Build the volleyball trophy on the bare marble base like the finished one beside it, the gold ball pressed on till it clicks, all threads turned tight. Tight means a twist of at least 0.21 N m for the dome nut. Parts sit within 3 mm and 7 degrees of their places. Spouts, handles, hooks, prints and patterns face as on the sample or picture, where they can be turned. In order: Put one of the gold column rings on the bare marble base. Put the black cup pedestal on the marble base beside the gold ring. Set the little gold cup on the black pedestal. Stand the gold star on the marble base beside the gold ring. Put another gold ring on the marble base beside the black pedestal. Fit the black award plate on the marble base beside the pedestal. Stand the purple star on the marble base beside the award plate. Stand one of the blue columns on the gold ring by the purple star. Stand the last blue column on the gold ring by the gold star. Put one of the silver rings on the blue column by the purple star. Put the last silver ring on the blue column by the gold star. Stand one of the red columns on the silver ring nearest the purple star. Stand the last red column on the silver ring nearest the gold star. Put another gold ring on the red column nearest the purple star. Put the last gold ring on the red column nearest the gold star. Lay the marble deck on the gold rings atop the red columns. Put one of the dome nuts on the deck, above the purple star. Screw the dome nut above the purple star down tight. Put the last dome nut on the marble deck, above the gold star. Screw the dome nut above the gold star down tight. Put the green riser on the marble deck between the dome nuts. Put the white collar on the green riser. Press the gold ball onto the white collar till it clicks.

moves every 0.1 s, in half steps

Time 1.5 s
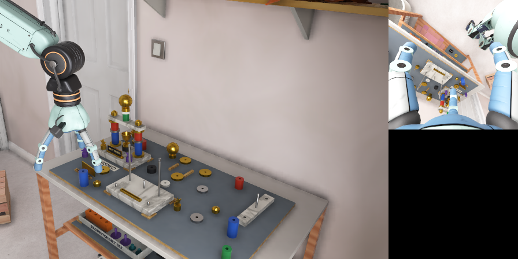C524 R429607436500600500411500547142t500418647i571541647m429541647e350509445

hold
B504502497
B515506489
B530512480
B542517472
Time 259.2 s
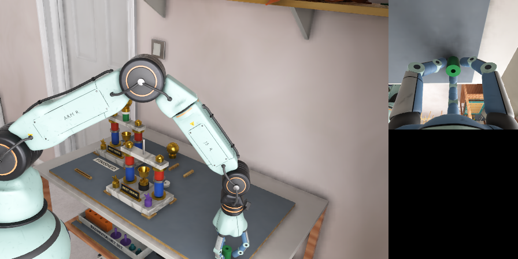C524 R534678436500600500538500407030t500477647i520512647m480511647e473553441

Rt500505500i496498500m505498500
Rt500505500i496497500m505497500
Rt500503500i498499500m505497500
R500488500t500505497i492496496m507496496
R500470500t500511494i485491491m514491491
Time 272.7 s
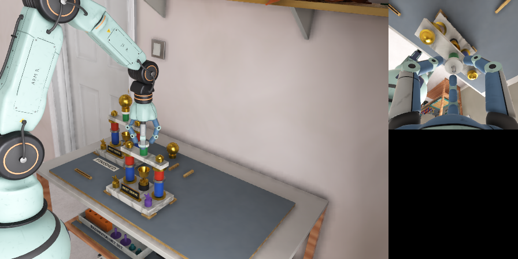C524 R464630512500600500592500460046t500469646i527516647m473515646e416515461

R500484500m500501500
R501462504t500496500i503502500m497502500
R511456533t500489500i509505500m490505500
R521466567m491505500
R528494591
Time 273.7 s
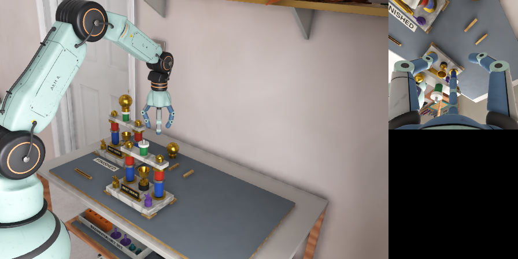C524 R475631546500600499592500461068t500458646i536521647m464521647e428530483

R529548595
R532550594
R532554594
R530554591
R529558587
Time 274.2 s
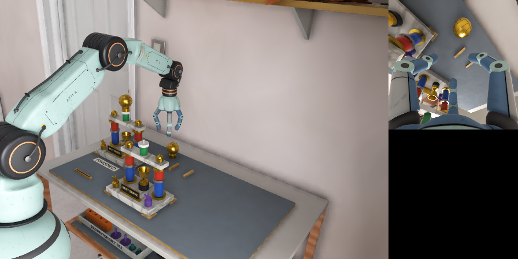C524 R483644571500600499592500461068t500458646i536521647m464521647e437555502

R526566582
R519564558
R509556531
R504532511
hold
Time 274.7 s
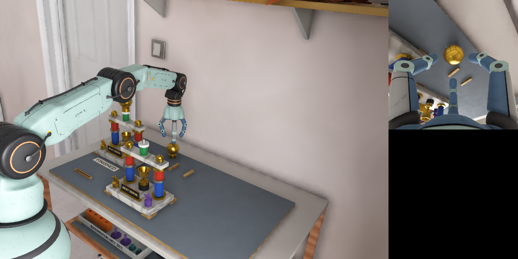C524 R487659584500600500592499461068t500458646i536521647m464521647e441581512

hold
R502512500500498500500
R501526502
R500544502
R500550502t500505500i495497499m504498500
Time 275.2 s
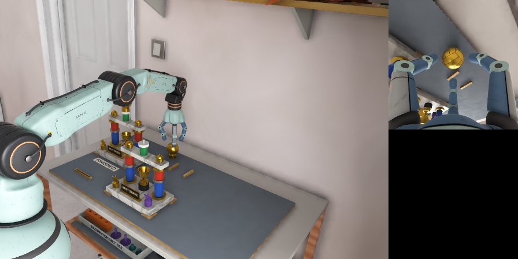C524 R487664584500600500592499462068t500458646i536521647m464521647e442584512

R500544500
R500528500t500505500i495498500m504498500
R500514500t500505500i496498500m504498500
R500506500t500505500i496498500m504497500
Rt500505500i496498500m504497500
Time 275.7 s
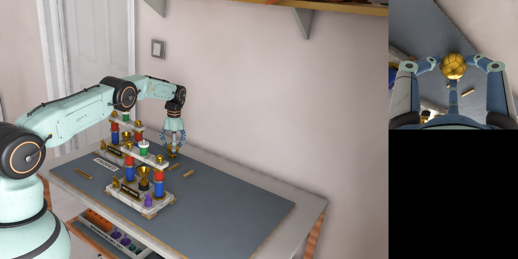C524 R487671584501600500592499462053t500466646i530517646m469518647e442588513

Rt500499500i496498500m504498500
Rt500506499i493495498m508496498
Rt500519493i478487490m523487490
R500496500t500530486i466480479m535480479
R500480500500502500500t500532484i463479476m537478476
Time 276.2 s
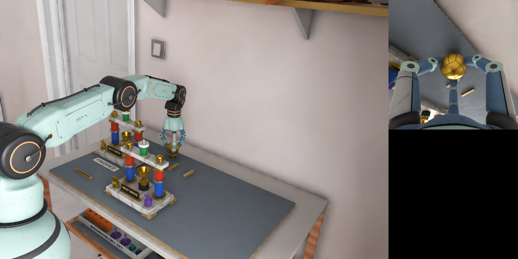C524 R487670584501600500592499461047t500469646i527516646m472517646e442588513

R499462496500506500500t500531485
R494442480500516500500i464478477
R490424465500526500500t500530486
R483424449500532500500
R480432438500534500500
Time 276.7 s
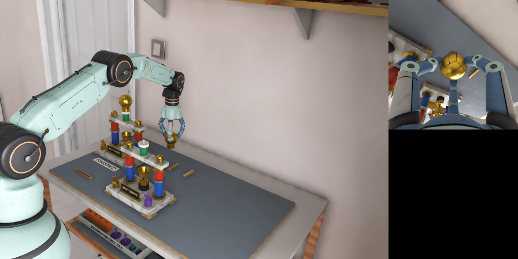C524 R485655577501600500584499446047t500469646i527516646m472517646e440566507

R480440436500534502500
R478442435498536501500
R479444433498536501500
R479444433500534500500
R479446433500534500500
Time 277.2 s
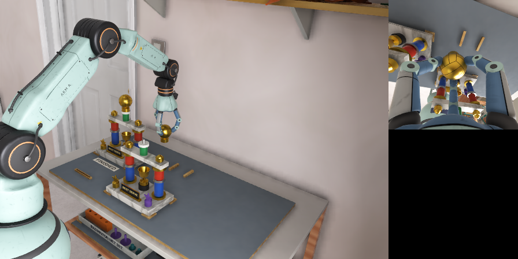C524 R479638558501600501559500419047t500469646i527516646m472517646e434541493

R479446433498534501500
R479446431498536501500
R480448434498536501500
R480450436500534502500
R479450433500534502500
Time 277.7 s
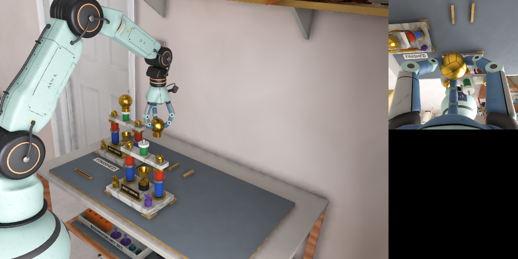C524 R473623539500600501529501404047t500469646i527516646m472517646e425525478

R479452431498534500500
R479452431498534500500
R479454433500534502500
R479458433500534502500
R479466431498534501500
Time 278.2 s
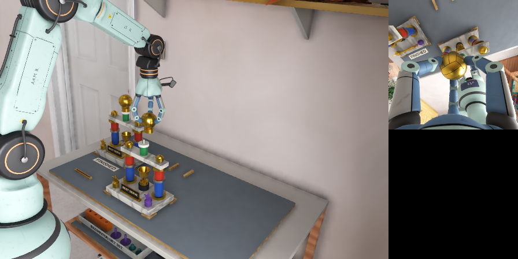C524 R467611521500600501497501400047t500469646i527516646m472517646e415514461

R480478434498532501500
R487502452498526500500
R493522476498516500500
R498520491m536477477
hold
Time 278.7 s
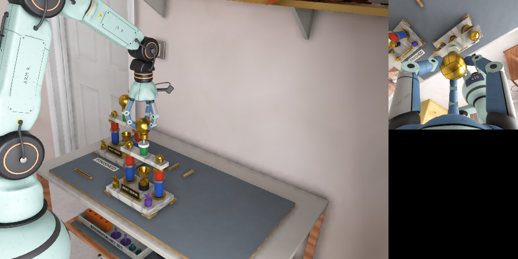C524 R464613512500600500481500402047t500469646i527516646m472517646e410512455

R500500500500500500500
hold
hold
R502504500502502500500
R502510499504502501500
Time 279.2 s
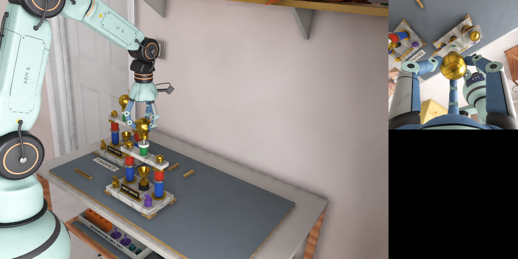C524 R464613512500600500480500402047t500469646i527516646m472517646e410512455

R500514498
R500516500
R500518502
R500518500
R500512500
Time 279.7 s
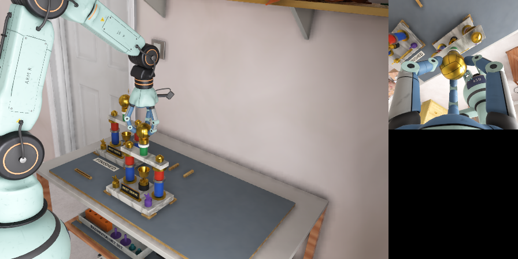C524 R464618512500600501480501402047t500469646i527516646m472517646e412512456

hold
hold
R500510500t500531485i463476475m537476475
R500520500
R500528500
R500534500t500532484i462478475m538478475
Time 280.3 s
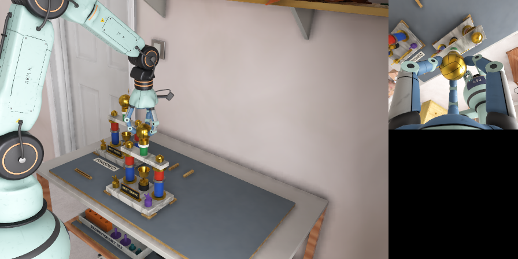C524 R464619512501600502480502402047t500469646i527516645m472516645e412512456

R500534500
R500530502
R500522500
R500512500
R500504500
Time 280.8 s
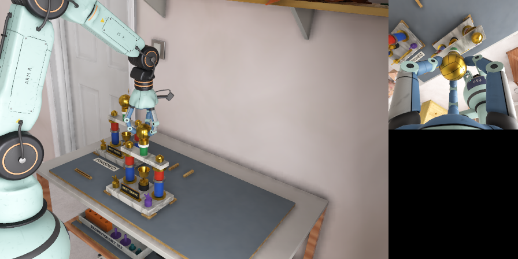C524 R464619512500600502480502402047t500469645i527516645m472516645e412512456

R500496500
R500496500
R500496500
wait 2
Rt500517494i479487491m521487491
R500496500500498500500t500499500i499500500m501500500
Rt500498500i501501500m499501500
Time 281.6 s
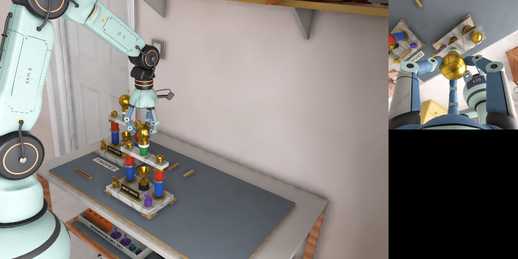C524 R464618512500600501480501402049t500468646i527517645m471517646e412512456

Rt500496500i503502500m497502500
Rt500495500i505502500m496502500
Rt500495500i506502500m495502500
Rt500496501i504502501m497502501
R498486500
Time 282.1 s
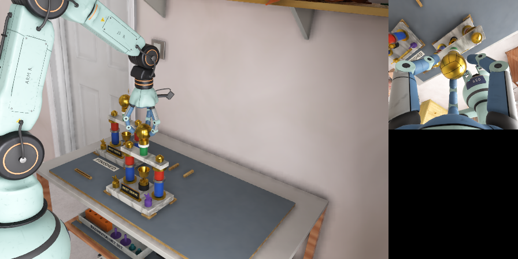C524 R464618512500600501481501402061t500462646i533520646m466519646e412512456

R498468500i501500501
R501444494
R503424486
R508432459
R513458427t500496500i503502500m497501500
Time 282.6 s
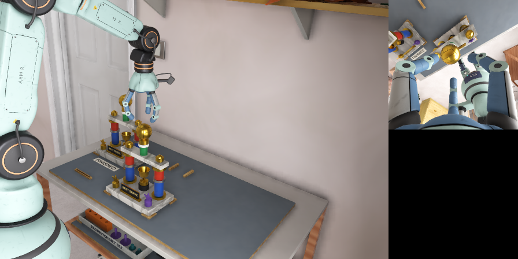C524 R465603507500600502481502402064t500460647i535520647m465520647e406510450

R515474409t500487500i511507500m489506500
R516482405i511506500
R517486408
R517486409
R513488425
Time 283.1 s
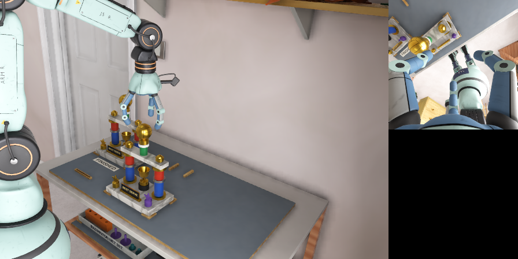C524 R469597482500600502480502402088t500447647i545526647m455526647e396508442

R508492446
R504496472
hold
hold
hold
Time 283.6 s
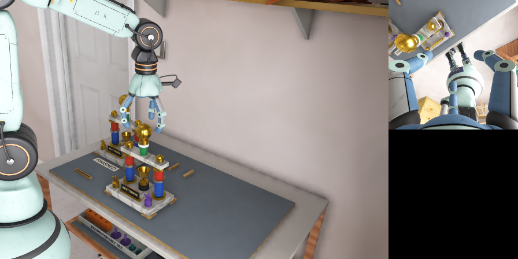C524 R470596475500600502481501402089t500447647i546526647m455526647e394508441

hold
hold
hold
hold
hold
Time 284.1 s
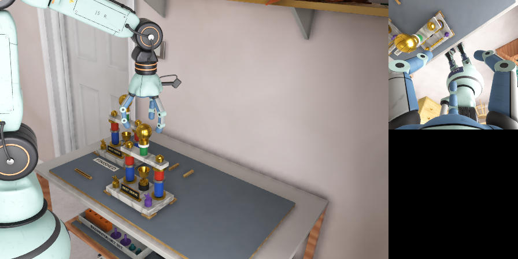C524 R470596475500600501481501402089t500447647i546526647m455526647e394508441

hold
hold
hold
hold
hold
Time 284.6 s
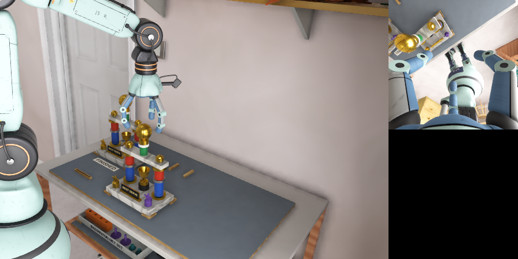C524 R470596475500600501481501402089t500447647i546526647m455526647e394508441

done
